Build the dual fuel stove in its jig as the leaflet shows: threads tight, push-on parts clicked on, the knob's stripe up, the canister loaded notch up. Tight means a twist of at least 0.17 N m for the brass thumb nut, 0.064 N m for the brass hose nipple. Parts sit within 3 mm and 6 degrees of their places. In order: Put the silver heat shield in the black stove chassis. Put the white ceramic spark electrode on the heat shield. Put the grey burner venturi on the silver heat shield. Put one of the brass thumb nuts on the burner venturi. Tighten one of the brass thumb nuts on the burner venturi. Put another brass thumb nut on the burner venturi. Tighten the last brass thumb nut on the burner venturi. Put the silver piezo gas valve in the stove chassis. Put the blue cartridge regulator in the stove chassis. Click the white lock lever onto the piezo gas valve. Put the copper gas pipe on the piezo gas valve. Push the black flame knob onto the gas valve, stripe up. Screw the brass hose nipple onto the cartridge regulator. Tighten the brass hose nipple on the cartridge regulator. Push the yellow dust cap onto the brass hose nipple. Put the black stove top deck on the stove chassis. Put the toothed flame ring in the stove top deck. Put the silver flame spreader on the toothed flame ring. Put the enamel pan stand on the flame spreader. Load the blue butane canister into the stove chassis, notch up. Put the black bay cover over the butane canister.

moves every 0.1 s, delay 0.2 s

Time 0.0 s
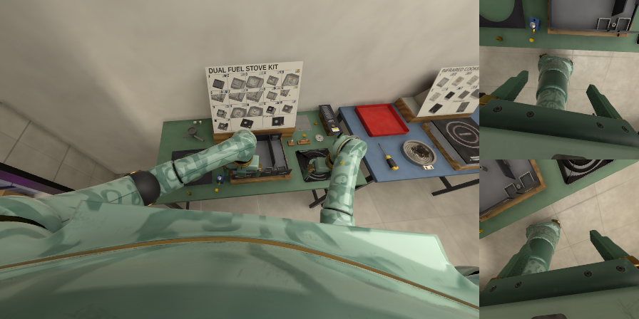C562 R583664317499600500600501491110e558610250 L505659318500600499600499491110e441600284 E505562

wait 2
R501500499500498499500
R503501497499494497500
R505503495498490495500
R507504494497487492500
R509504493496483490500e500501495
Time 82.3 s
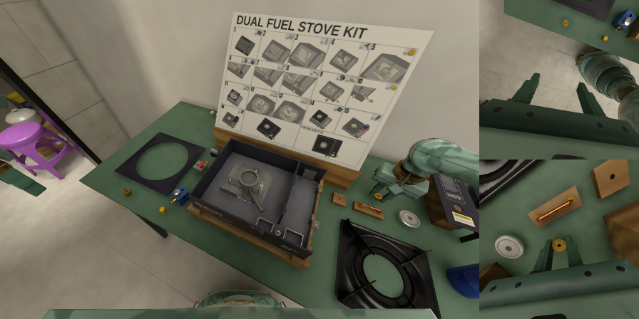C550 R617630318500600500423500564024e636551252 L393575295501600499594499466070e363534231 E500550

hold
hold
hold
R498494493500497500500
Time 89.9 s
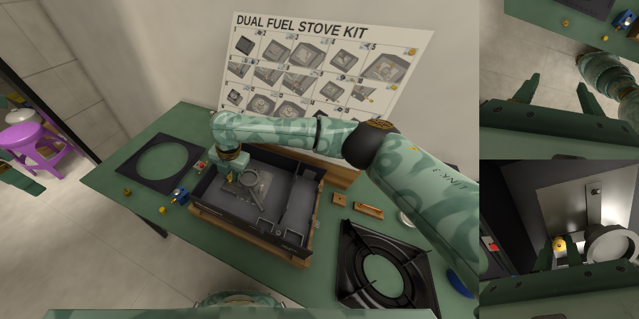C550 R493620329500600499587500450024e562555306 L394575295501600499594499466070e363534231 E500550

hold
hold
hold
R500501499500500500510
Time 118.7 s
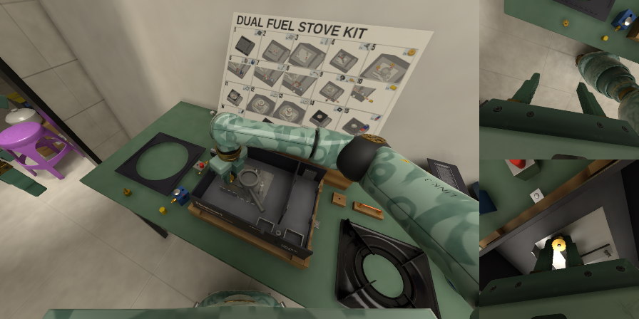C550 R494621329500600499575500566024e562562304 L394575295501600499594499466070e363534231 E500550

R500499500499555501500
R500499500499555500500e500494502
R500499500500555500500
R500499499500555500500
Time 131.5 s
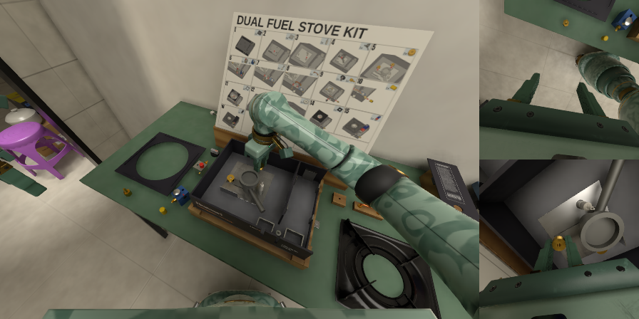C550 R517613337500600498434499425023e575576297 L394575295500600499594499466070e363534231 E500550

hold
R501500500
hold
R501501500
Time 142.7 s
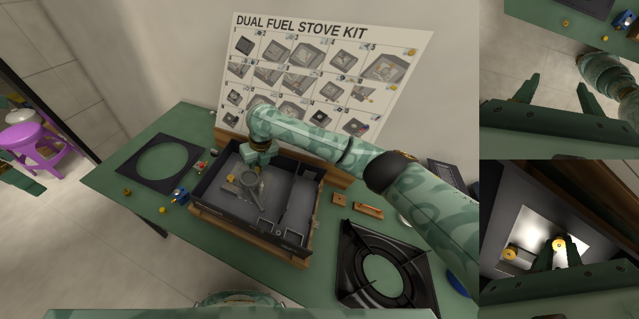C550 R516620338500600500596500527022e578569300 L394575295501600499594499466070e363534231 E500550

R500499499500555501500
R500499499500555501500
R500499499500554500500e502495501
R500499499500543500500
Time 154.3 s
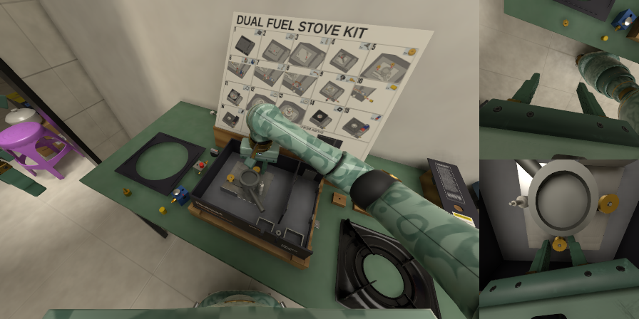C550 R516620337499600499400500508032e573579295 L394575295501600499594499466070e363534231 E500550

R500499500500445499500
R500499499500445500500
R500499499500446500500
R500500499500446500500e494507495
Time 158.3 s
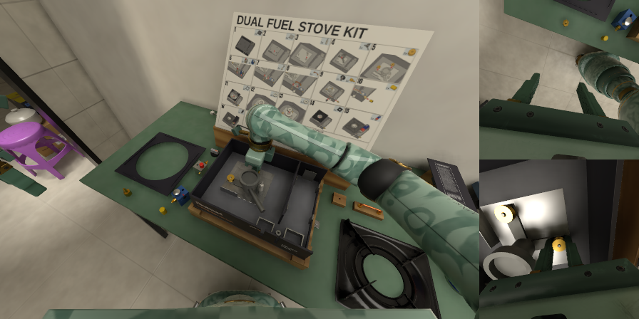C550 R516621338500600500548500588022e576573298 L394575295501600499594499466070e363534231 E500550

R501499499500554500500e502495502
R500499499500554500500
R500499499500554500500
R500499499500555500500
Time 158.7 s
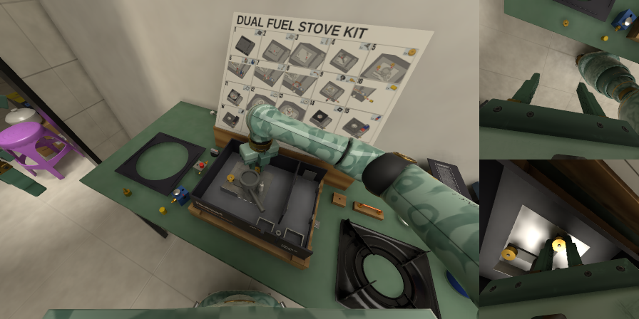C550 R516621338500600500596500527022e577570299 L394575295501600499594499466070e363534231 E500550

R500499499500555500500
R500499499500555500500e502495501
R500499499500553500500
R500499499500542500500
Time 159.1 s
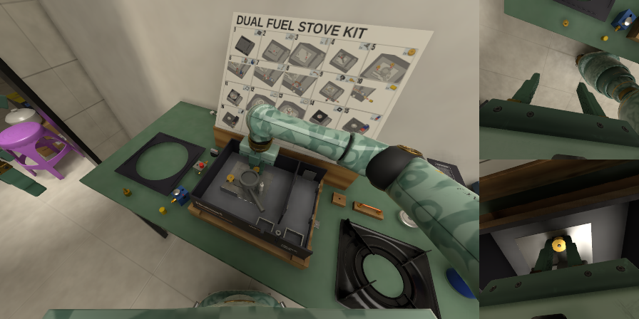C550 R516621338500600499581499442022e578566301 L394575295501600499594499466070e363534231 E500550

R500499499501521500500
R499499499501506500500
hold
hold
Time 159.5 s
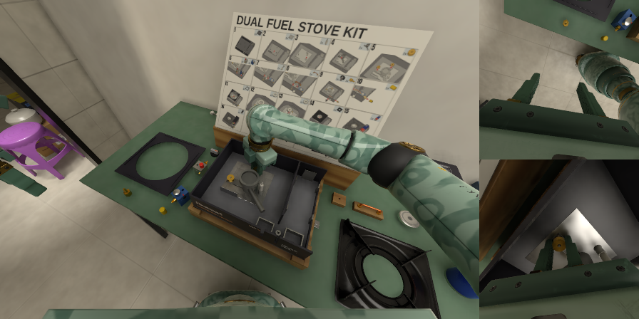C550 R516621338500600500553499415022e579565301 L394575295501600499594499466070e363534231 E500550

R499499499500499501510
hold
R500499500500500500500
R501500500
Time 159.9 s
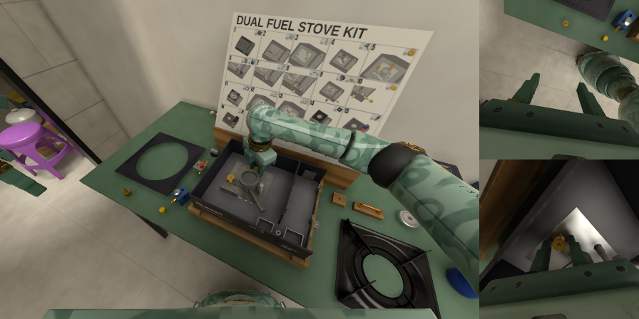C550 R516621338500600499553500415032e579565301 L394575295501600499594499466070e363534231 E500550

R501500500500488500500
R500500499500466500500
R500499499501450500500
R500499500501444500500
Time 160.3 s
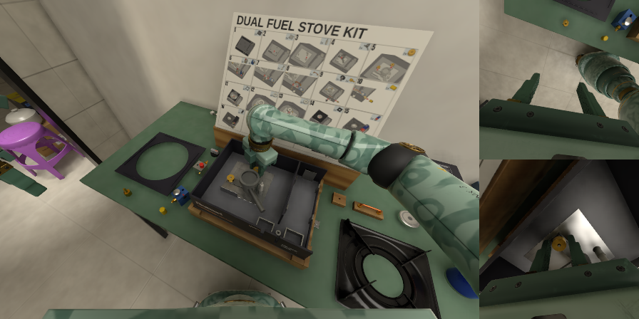C550 R516621338500600499563500422032e579565301 L394575295501600499594499466070e363534231 E500550

R501499500500443499500e497510497
R500500499500443499500
R500500499500444500500
R500500500500444500500
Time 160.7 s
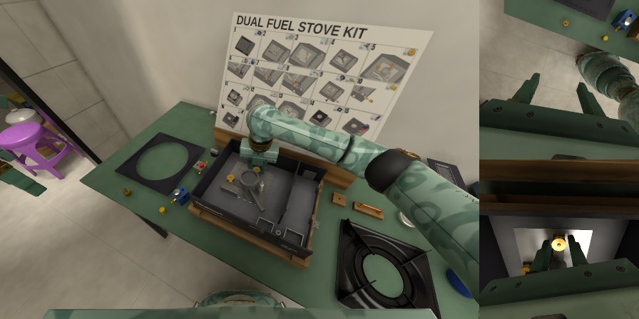C550 R516620338500600500600500492032e578568300 L394575295501600499594499466070e363534231 E500550

R500500500500444499500
R500500500500444499500
R500499500500444499500e496509496
R500500499500444500500
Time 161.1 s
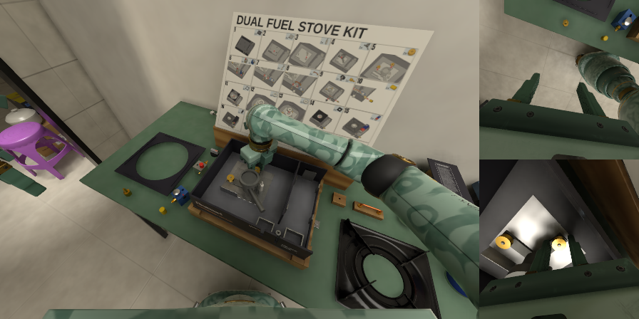C550 R516620338500600500574500567032e577571299 L394575295501600499594499466070e363534231 E500550

R500500499500444500500
R501500500500444500500
R500499500501444500500
R500499500501443500500e496508496
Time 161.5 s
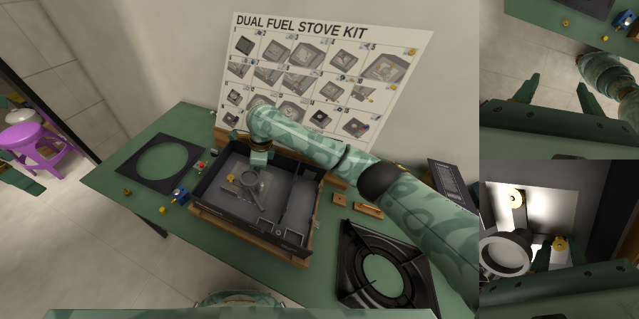C550 R516621338500600500492500600032e576575298 L394575295501600499594499466070e363534231 E500550

R500500499500444499500
R500500500500444499500
R500500500500444500500
R501499500500444500500e496508496
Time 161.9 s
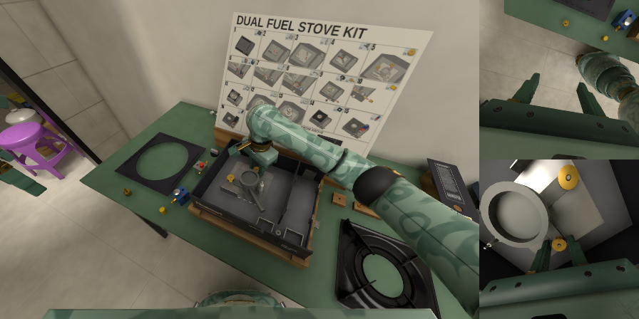C550 R516621338500600500428500569032e574577297 L394575295501600499594499466070e363534231 E500550

R501499499501444500500
R500500499501444500500
R500500500500445500500
R500500500500444499500e494506497
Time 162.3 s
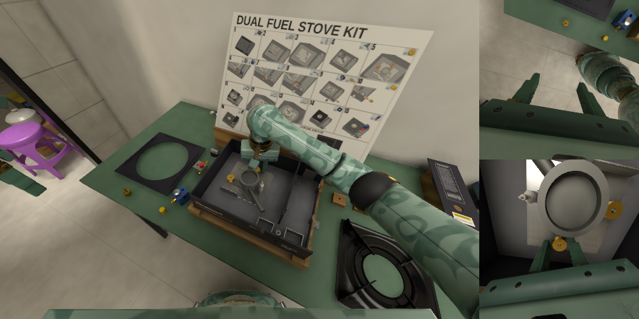C550 R516620338499600500400499495032e573580295 L394575295501600499594499466070e363534231 E500550

R500500499500444499500
R500500499500443500500
R500499500500444500500
R500499500500444500500e494507495
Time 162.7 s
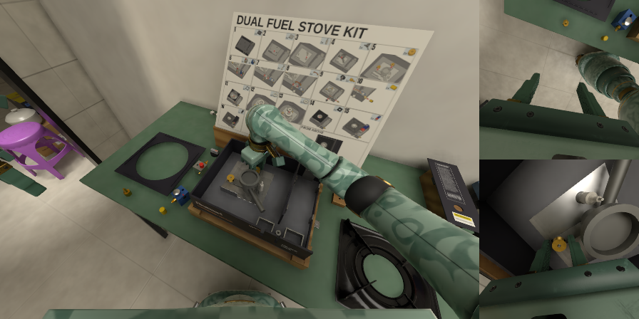C550 R516621337500600500435500424032e571582294 L394575295501600499594499466070e363534231 E500550

R500500500500457500500
R500500499500478500500
hold
hold
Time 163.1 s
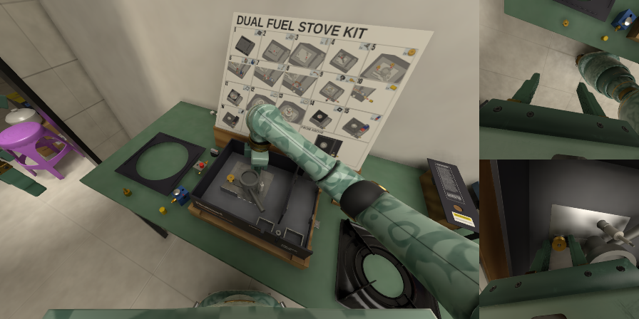C550 R516621338500600499498499400032e569584292 L394575295501600499594499466070e363534231 E500550

hold
R501500500500500500484
hold
hold
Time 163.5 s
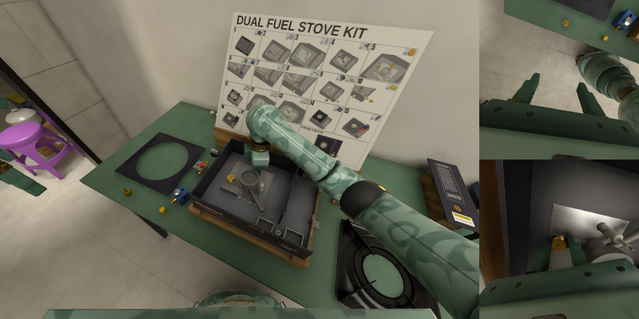C550 R516621337500600499500499400032e569584292 L394575295501600499594499466070e363534231 E500550

hold
R500499500500512500500
R500499500500533500500
R500499500500549500500
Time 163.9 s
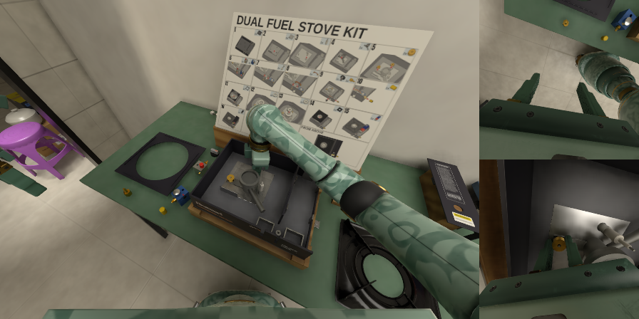C550 R516621338500600499494499400024e569584292 L394575295501600499594499466070e363534231 E500550

R500499500500554500500e504496503
R500499500500555500500
R500499500500554500500
R500499500501554500500
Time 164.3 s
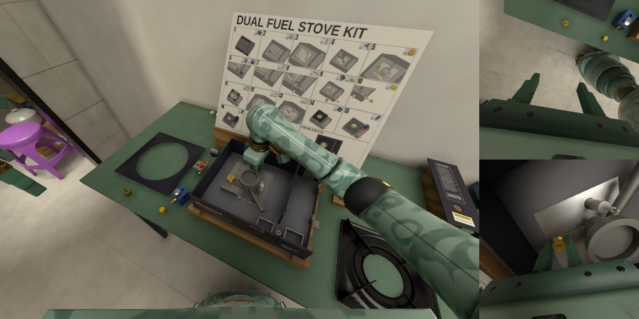C550 R516621338500600499435499424024e571582293 L394575295501600499594499466070e363534231 E500550

R500499500501555500500e503495502
R500499500500555500500
R500499500500555500500
R500499500500555500500
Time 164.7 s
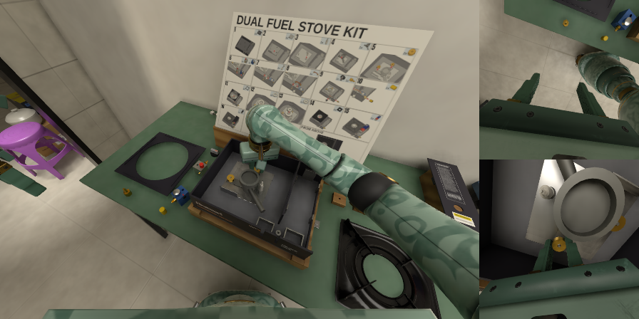C550 R516621337500600500400500492024e573580295 L394575295501600499594499466070e363534231 E500550

R500499500500555501500e503496502
R500499500500555501500
R501499500501554500500
R501499500501554500500
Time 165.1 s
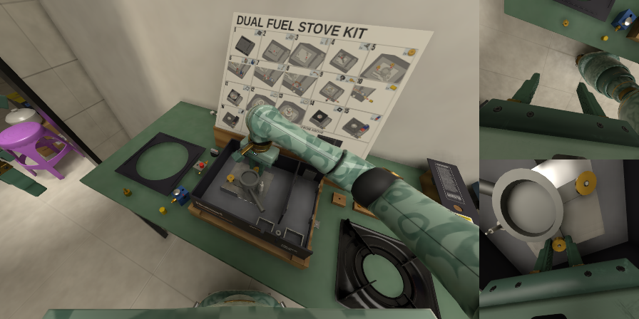C550 R516621338500600500425500566024e574578296 L394575295501600499594499466070e363534231 E500550

R501499500500555500500
R501499500500555501500e502495502
R501499500500555501500
R501499500500554500500
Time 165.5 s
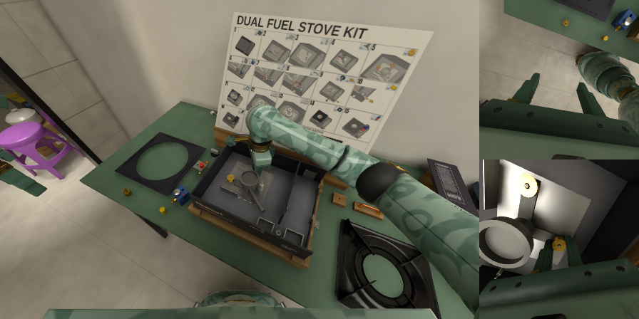C550 R516621338500600500495500600024e576575298 L394575295501600499594499466070e363534231 E500550

R501499499500555500500
R500499499500555500500
R500499500500554500500e502496502
R500499500500555500500
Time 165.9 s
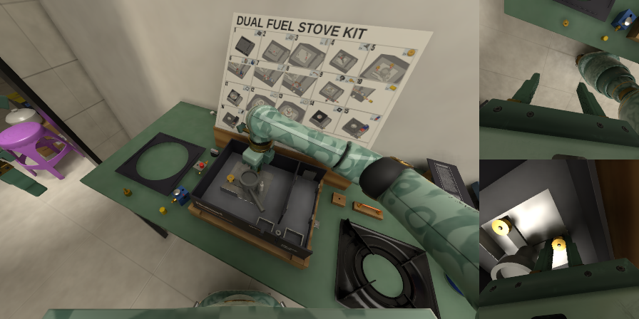C550 R516621338500600500568500574023e577572299 L394576296501600499594499466070e363534231 E500550

R500499500500555501500
R500499500500556501500
R500499499500557500500
R500499499500556500500
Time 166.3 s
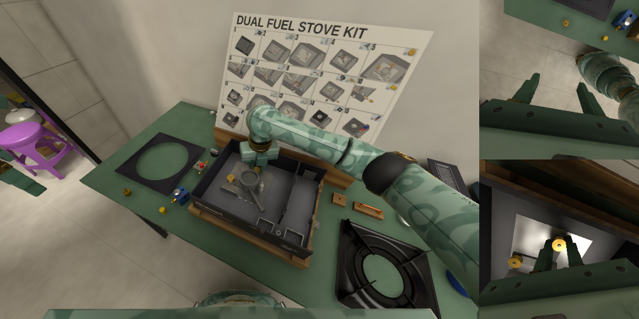C550 R516621338500600500600500505025e577570300 L394575295501600499594499466070e363534231 E500550

R500499500500555500500e502495502
R500499500500544500500
R500499500500523500500
hold
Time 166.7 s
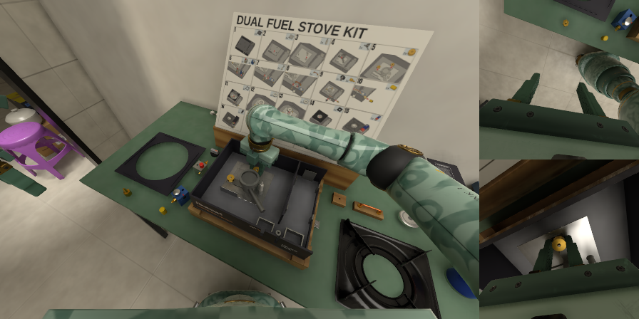C550 R516621338500600499574499433025e578566301 L394575295501600499594499466070e363534231 E500550

hold
R500499499501501500510
R500499499501501500508
R500499500500500500500
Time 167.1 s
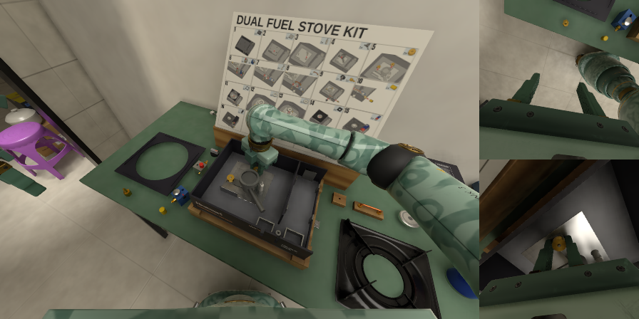C550 R516621338500600499566499425029e578566301 L394575295501600499594499466070e363534231 E500550

R500495500
R500488500
R500481499
R500476499
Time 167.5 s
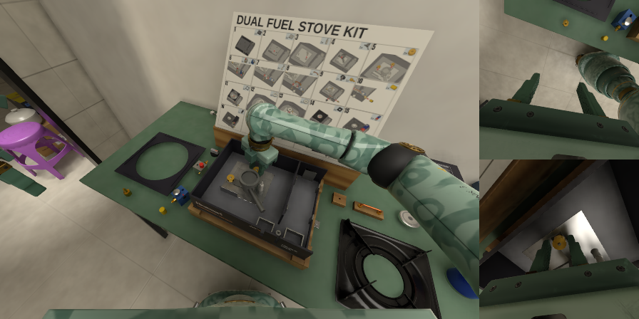C550 R516619338500600500566500425032e578565301 L394575295501600499594499466070e363534231 E500550

R500478500
R500484500
R500492499
hold
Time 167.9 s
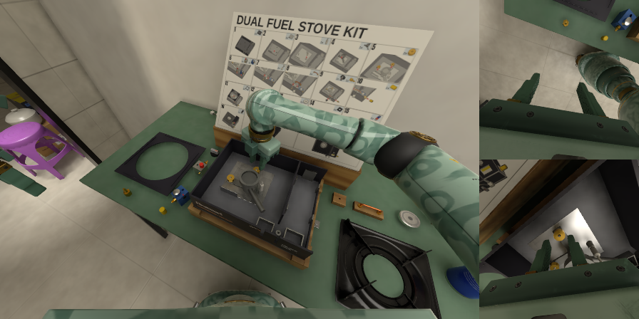C550 R516611338500600500566500425032e579560303 L394575295501600499594499466070e363534231 E500550

hold
hold
R508497497500497500500 L507503504500500500490
R517494492500494500500 L515507510500501500500
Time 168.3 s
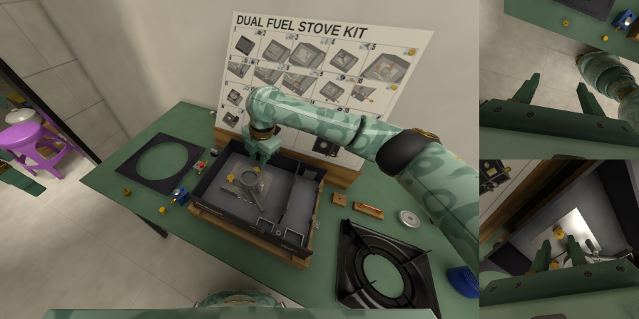C550 R516609338500600500566500425032e580558303 L394575295501600499594499466070e363534231 E500550

R529489487500490500500 L526513518500502500500
R539485482500486500500e540496486 L535518525500503500500
R548482478500482500500e546495481 L542523530500504500500
R552481476499480500500e549492476 L545524532501504500500
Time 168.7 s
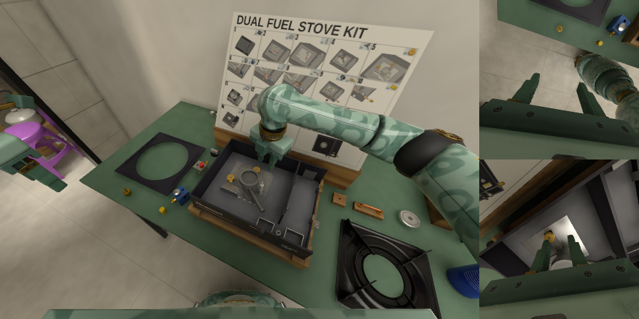C550 R524606334500600500574500432032e587557302 L401579301501600499593499464068e364536238 E500550

R552480476499480500500e547490473 L546524532501503500500
R553480475499481499500e546489469 L546525533501503500500
R554480475499480499500e543489466 L547526534501504500500
R553480476499480499500 L546525533501504500500
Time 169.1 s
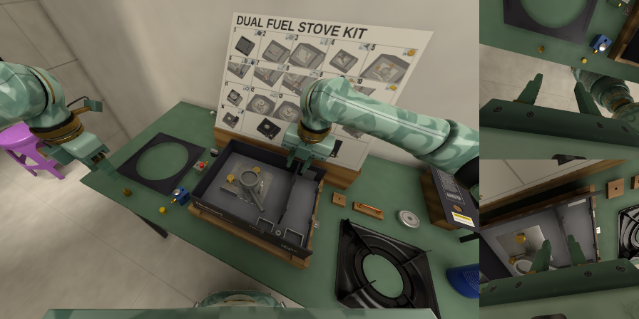C550 R545598324499600501590501455032e607555292 L420590314500600498591499460060e370544260 E500550

R553480475499480499500 L546524533501504500500
R553480474499480499500 L546525533501504500500
R553480475499480499500 L546525533501504500500
R553480475499481499500 L545525532501503499500
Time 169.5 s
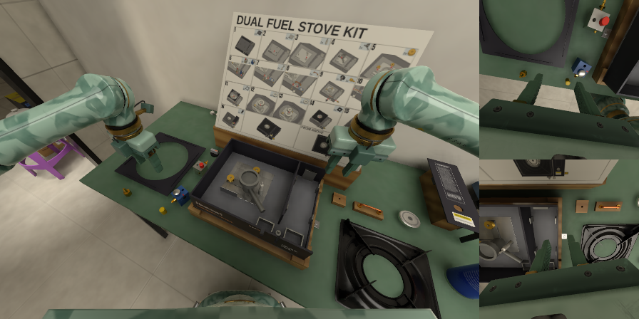C550 R567590314500600500599501483032e624550276 L439601329500600498589499454060e383553279 E500550

R553480475499481499500 L543523531501503499500
R552480475499480499500 L538521528501503500500
R550481476499481499500 L530516521501503500500
R545483479499483500500 L520511514
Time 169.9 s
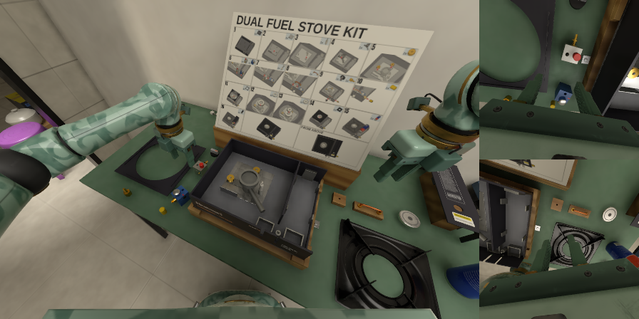C550 R589582304500600500599500511032e636542255 L458611342500600498587499450060e402561293 E500550

R534487484499487500500 L509505507
R523491489500492499500 L502501503
R511495494500496499500
R504498498 L499500500501500500500
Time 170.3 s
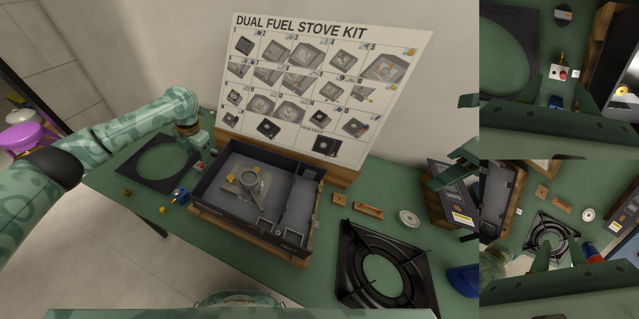C550 R606575297499600500595501533032e640535236 L465615347500600498586499449060e413564298 E500550

hold
L499499500
hold
hold
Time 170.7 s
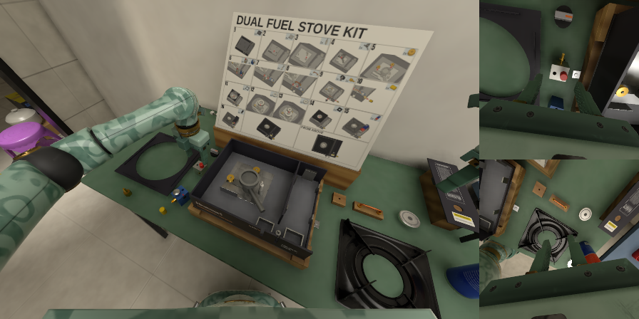C550 R608575296500600500594500535032e640534233 L465615347500600499586499449060e412564297 E500550

hold
L499499500
hold
hold
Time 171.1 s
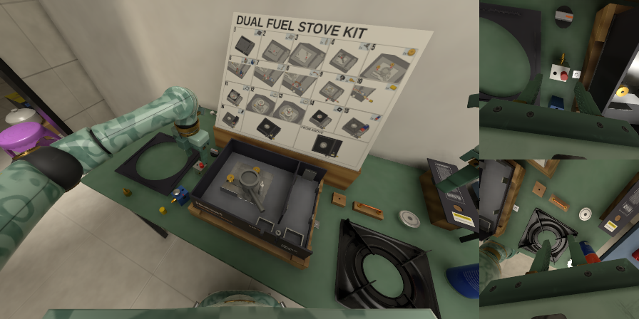C550 R608575296500600500594500535032e640534233 L465615347500600499586499449060e412564297 E500550

L500499499
hold
L500502499
L501506500
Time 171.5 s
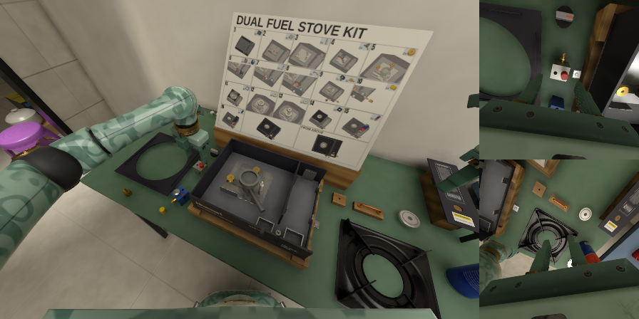C550 R608575296500600500594500535032e641534233 L465615347500600499586499449060e412564297 E500550

L501513500
L501521500
L501525500
L501523500
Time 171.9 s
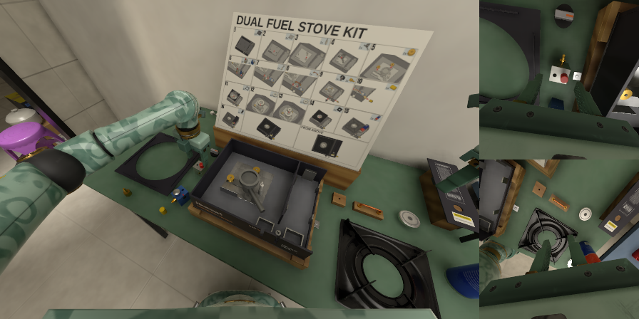C550 R608575296500600500594500535032e640534233 L465620347500600499586499449060e413566297 E500550

L501518499
L500511499
L500506500
L500502500
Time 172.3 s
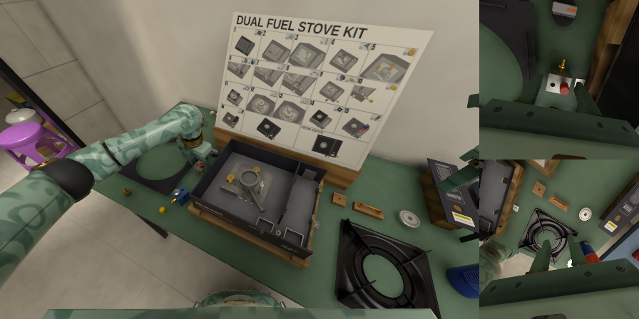C550 R608575296500600500594500535032e640534233 L465628347500600499586499448060e415570296 E500550

hold
hold
hold
hold
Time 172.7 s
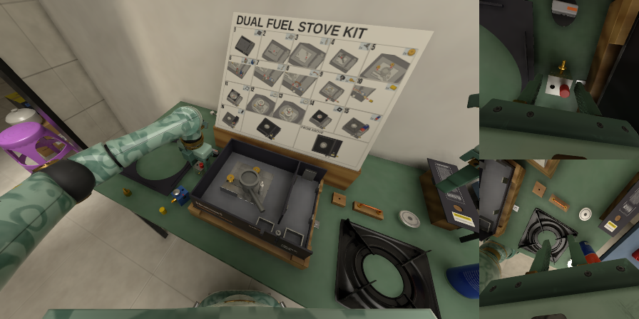C550 R608575296500600500594500535032e640534233 L465629347500600499586499448060e415571295 E500550

L500499500500500500460
L500499500500500500460
L500500500500500500460
L500500499500500500490
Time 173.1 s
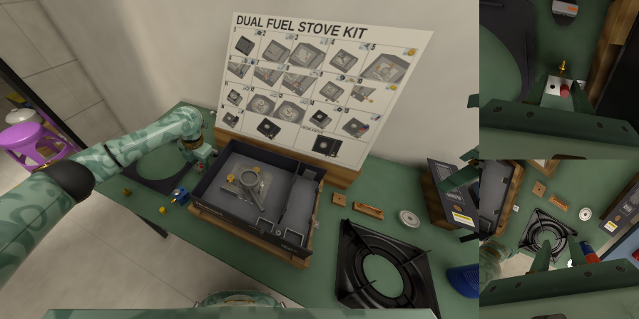C550 R608575296500600500594500535032e641534233 L465629347500600499586499448039e415571295 E500550

L500499499500500500490
L499499500500500500490
L499496500
L500492500
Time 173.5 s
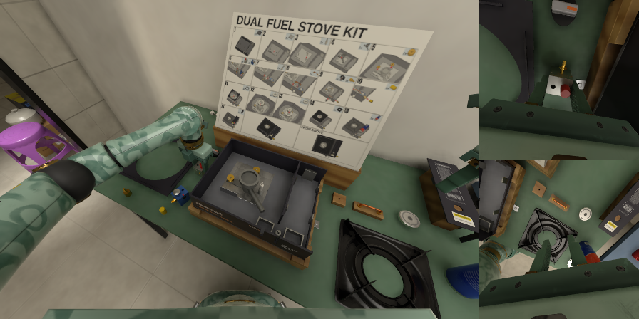C550 R608575296500600500594500535032e641534233 L465629347500600499586499448039e415571295 E500550

L500487499
L500483500
L500483500
L500485499
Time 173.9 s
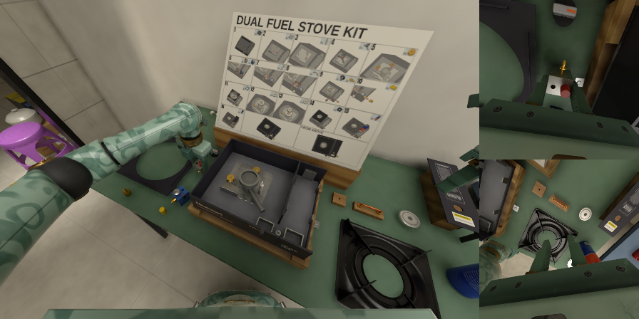C550 R608575296500600500594500535032e640534233 L465625347500600499586499449039e414569296 E500550

L500490499
hold
hold
hold
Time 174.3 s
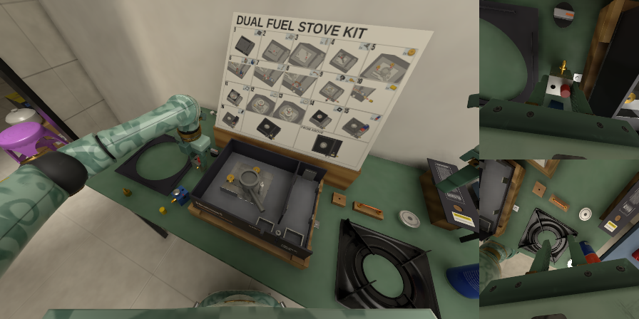C550 R608575296500600500594500535032e641534233 L465620347500600499586499449039e413566297 E500550

hold
hold
hold
hold
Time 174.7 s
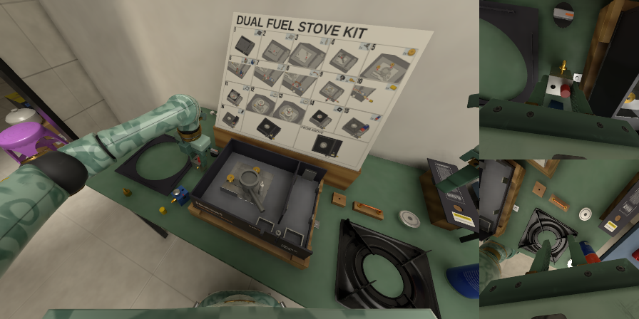C550 R608575296500600500594500535032e641534233 L465620347500600499586499449039e413566297 E500550

L501490499
L502478498e498492502
L502462497500501500500
L503452496500503500500
